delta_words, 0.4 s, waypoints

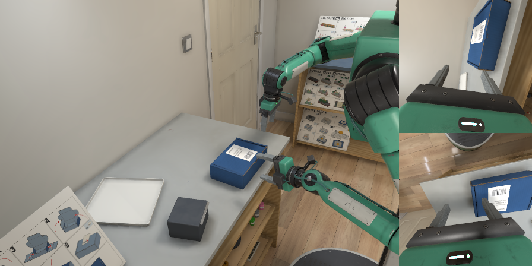R 242 664 1145, -8 100 5, -55 0 -84, 80. L 175 691 887, -66 21 72, 17 98 -13, 80. Base. Camera 1649, -4 52 86, 100 7 0

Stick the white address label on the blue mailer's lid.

done
